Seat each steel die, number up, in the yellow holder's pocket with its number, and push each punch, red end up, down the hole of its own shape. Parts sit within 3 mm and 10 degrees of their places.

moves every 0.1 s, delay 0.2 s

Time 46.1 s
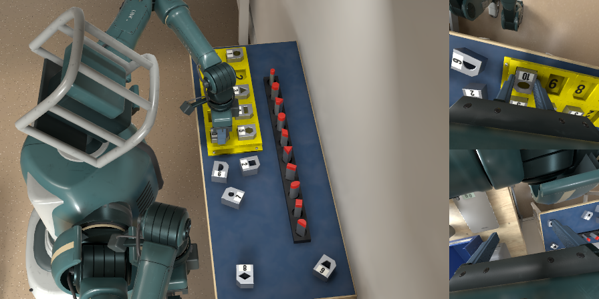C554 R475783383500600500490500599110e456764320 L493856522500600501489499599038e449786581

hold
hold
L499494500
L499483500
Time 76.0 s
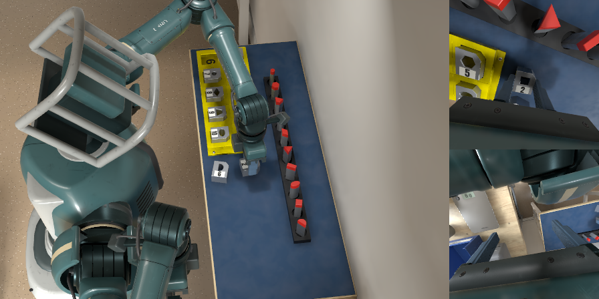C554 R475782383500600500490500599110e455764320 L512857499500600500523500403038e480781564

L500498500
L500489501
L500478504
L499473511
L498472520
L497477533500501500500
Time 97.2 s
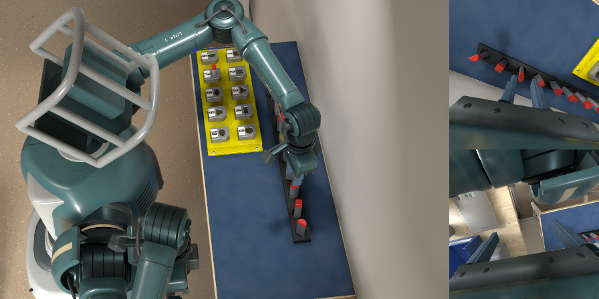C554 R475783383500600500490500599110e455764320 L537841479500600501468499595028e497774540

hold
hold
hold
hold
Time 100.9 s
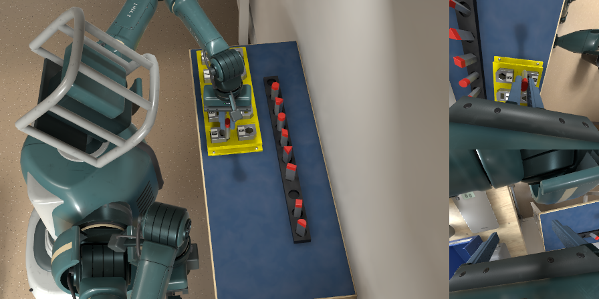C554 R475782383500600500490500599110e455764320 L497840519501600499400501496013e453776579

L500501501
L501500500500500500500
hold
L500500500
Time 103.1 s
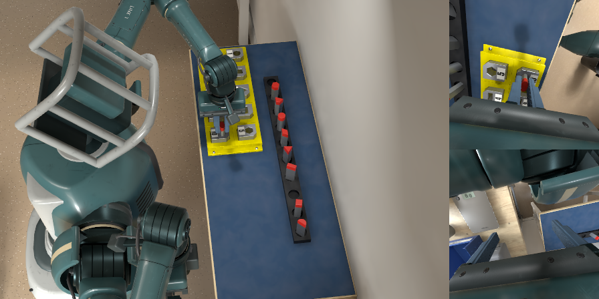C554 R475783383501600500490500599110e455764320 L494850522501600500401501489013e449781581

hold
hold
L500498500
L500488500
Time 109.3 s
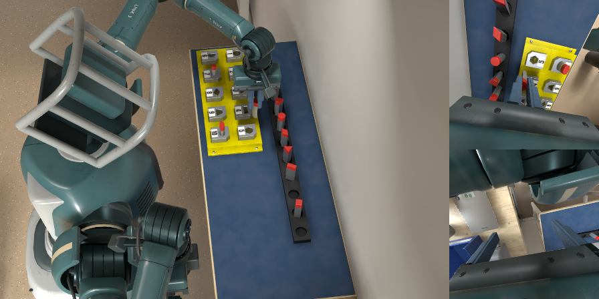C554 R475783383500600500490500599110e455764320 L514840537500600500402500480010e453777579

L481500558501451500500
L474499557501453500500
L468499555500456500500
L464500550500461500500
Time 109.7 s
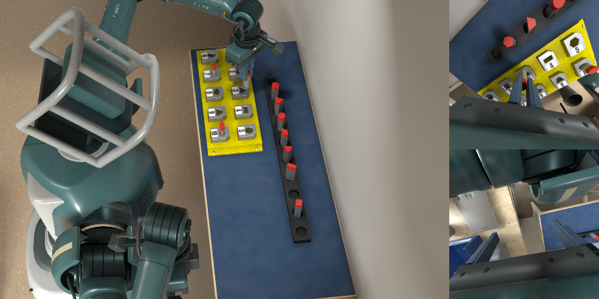C554 R475783383500600500490500599110e455764320 L508840562500600500441500419010e436783583

L463501544501467501500
L468503534501476501500
L476504525500485501500
L487503513500493500500
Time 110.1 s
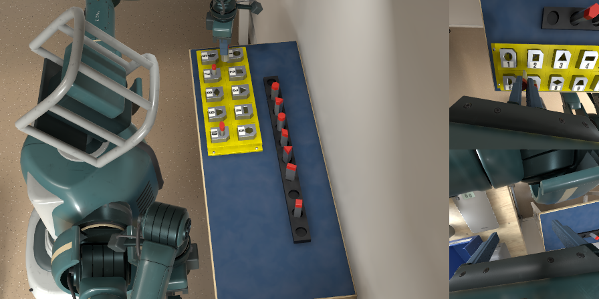C554 R475782383500600500490500599110e455764320 L492840583501600500497500400010e418789583

L496502504
hold
hold
hold
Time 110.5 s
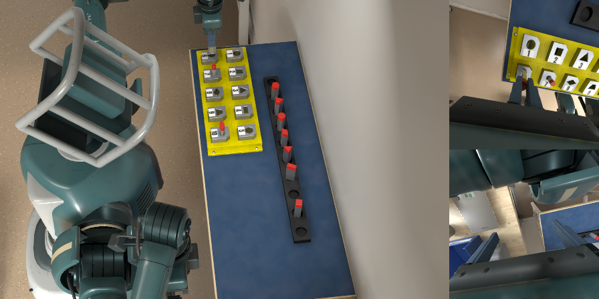C554 R475783383500600500490500599110e455764320 L486841590501600500511500401010e411791582

hold
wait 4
L499503499501499500500e498504499
L498505499
L499505500
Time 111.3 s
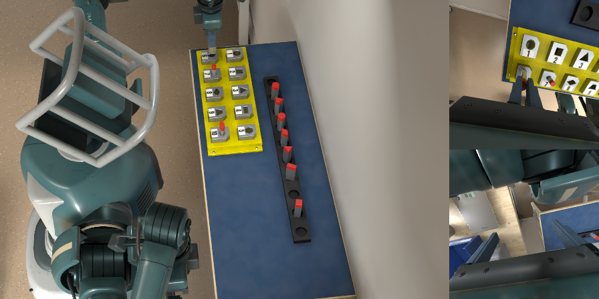C554 R475782383500600500490500599110e455764320 L486842590500600500511500401010e411791582

L499504500
L500504500
L500505499
L500507499
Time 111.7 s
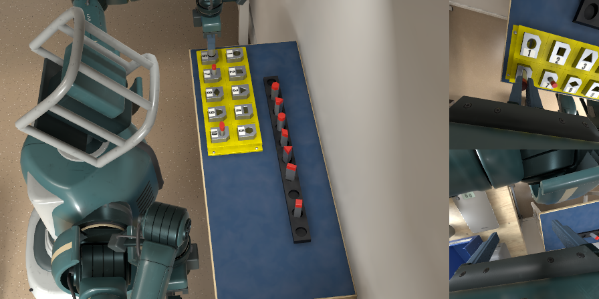C554 R475783383500600500490500599110e455764320 L485844590500600501512501401010e411792582

L500509500
L500510500
L500510500
L500509500
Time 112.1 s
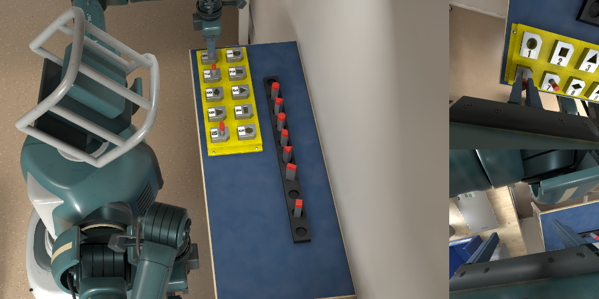C554 R475783383500600500490500599110e455764320 L485848590500600501512501401010e411792582

L501507500
L500504500
hold
hold
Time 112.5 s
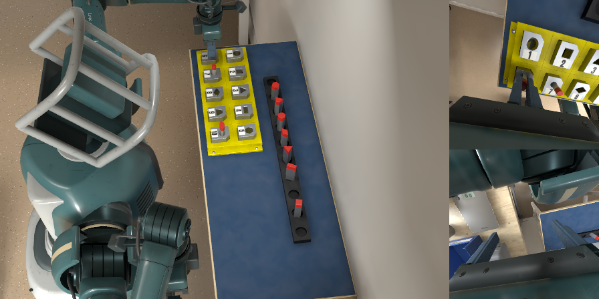C554 R475782383501600500490500599110e455764320 L485850590500600501512501401010e411792582

L500503500500500500510
hold
hold
hold
L500497500
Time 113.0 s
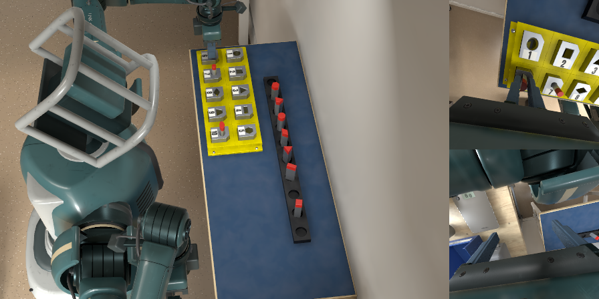C554 R475783383500600500490500599110e455764320 L485851590500600501512501401020e411792582

L500488500
L500479500
L501474498
L504475496500500500503
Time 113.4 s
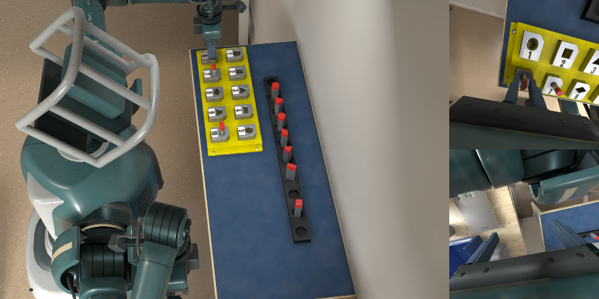C554 R475782383500600500490500599110e455764320 L485848590501600501512501401020e411792582

L512483488500502499500
L521492478500505498503
L530496468500508496500
L537498461500510494500
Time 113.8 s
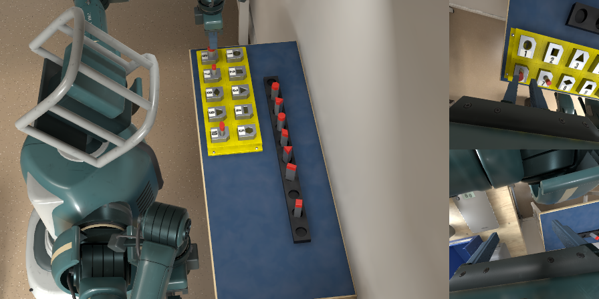C554 R475782383500600500490500599110e455764320 L488839587501600501511501401023e413791582

L541498457500512492500
L542498455499514491500
L543498455498514491500
L542498456498513492503e537485497
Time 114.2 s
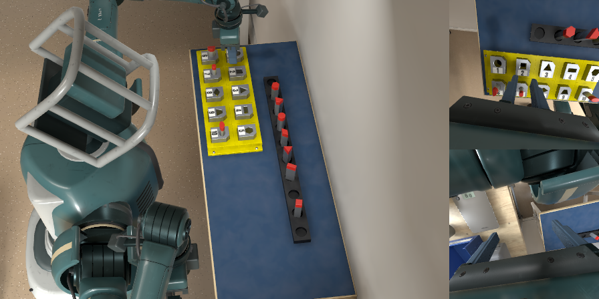C554 R475783383500600500490501599110e455764320 L503838572510600501496501400026e424787584

L539499459498511493500e537484495
L535501463498509494500
L527508472498506496500
L518512481499504497500
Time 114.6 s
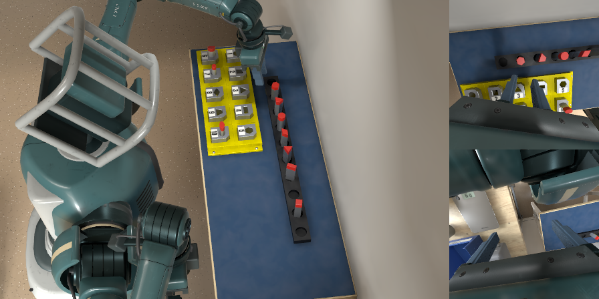C554 R475783383501600500490501599110e455764320 L521837553521598496477500403029e440781583

L509509491
L503504497
hold
hold
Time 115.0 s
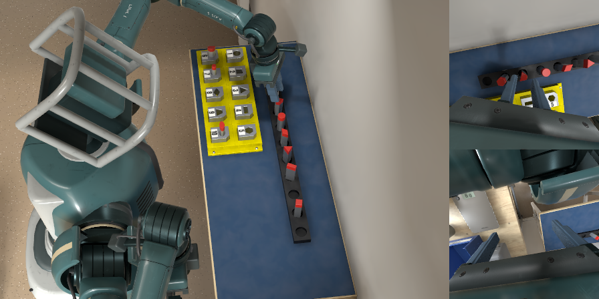C554 R475783383500600500490500599110e455764320 L529841544524597493470500404029e450779580

hold
hold
L500500501
L499500501
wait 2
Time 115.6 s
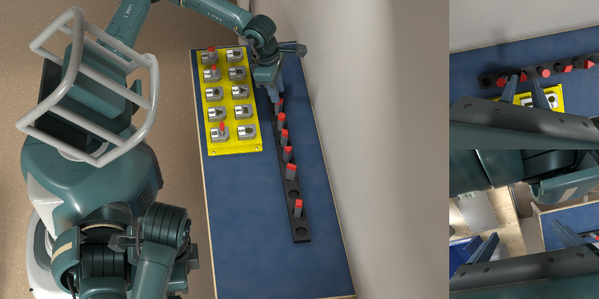C554 R475783383500600500490500599110e455764320 L530841544525597493470500404029e450779580

hold
L501505500
L501511500
L501515500
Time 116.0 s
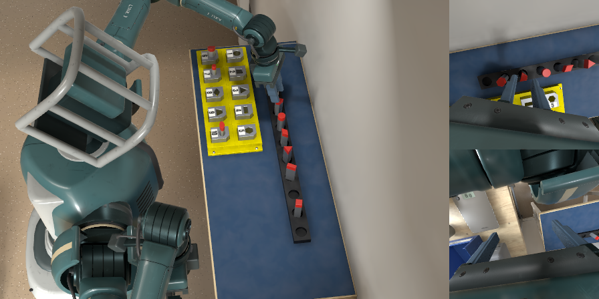C554 R475783383500600500490500599110e455764320 L529841544525597493470500404029e449779581

L501516500
L500514500
L500510500500500500478
L500505500
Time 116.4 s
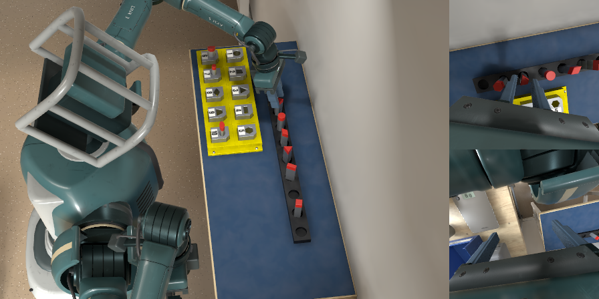C554 R475783383500600500490500599110e455764320 L530848544525597493470500404029e450781580

hold
hold
hold
hold
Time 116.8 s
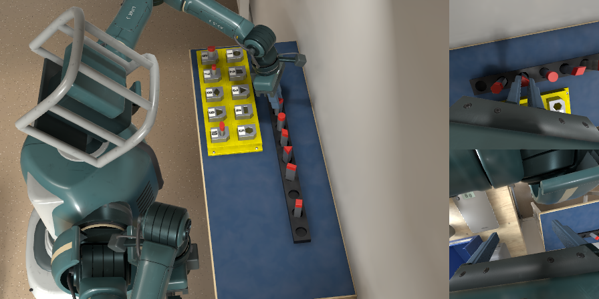C554 R475783383500600500490500599110e455764320 L530850544525597493470500404014e451782580

L500498500
L500489500
L498479500500499500500
L491477499500491500500
L482482498500480500500
L475488497500465500500e484496504
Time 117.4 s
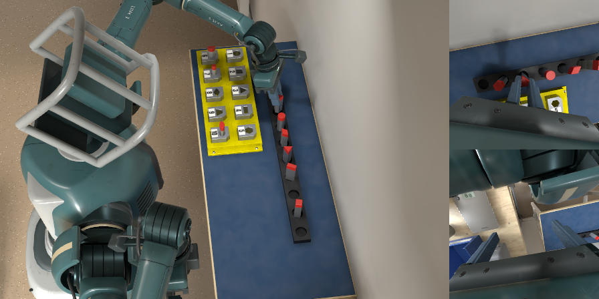C554 R475783383500600500490500599110e455764320 L529844544525597493473500404014e449780581

L470493497500454501500e489495502
L470497498500449501500
L471499498500448501500
L471500498500448501500
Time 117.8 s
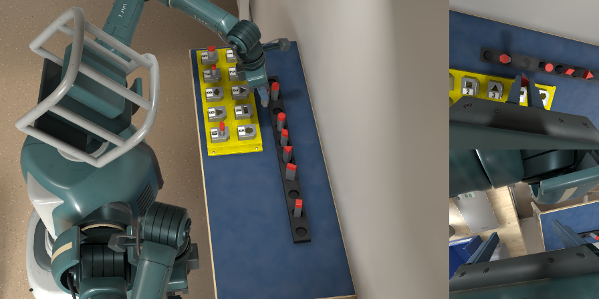C554 R475783383500600500490500599110e455764320 L520839543526597505518500402014e444779582

L471500498500448501500
L470500497501449501500
L468501495501450501500e507496498
L467502495500454500500e501498499
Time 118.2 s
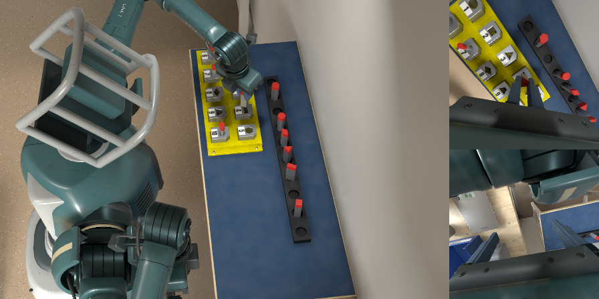C554 R475782383500600500490500599110e455764320 L507839542515597521582499443014e445779582

L469504495500462500500e496501501
L481505497500478501500
L494503499500492501500
hold
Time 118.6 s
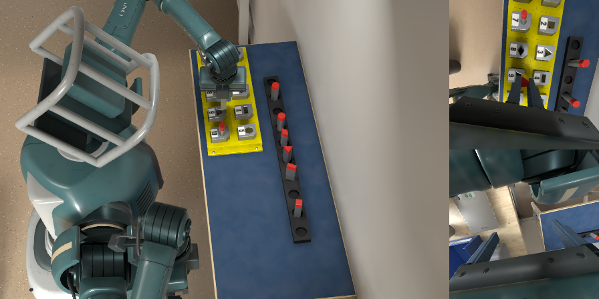C554 R475783383500600500490500599110e455764320 L493840540499597526600499505014e445779582

hold
hold
L501503499
L502505498500501500500
L501506499
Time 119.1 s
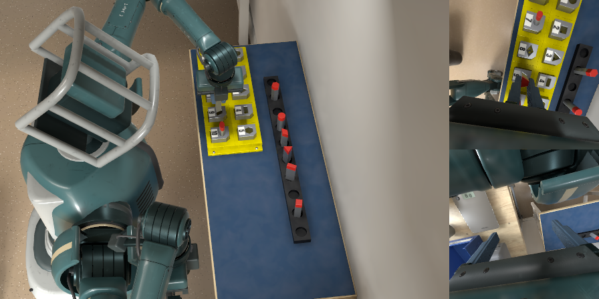C554 R475782383500600500490500599110e455764320 L492841539496597526599500512014e445779582

L500506500
L500508500
L500509500
L500510500
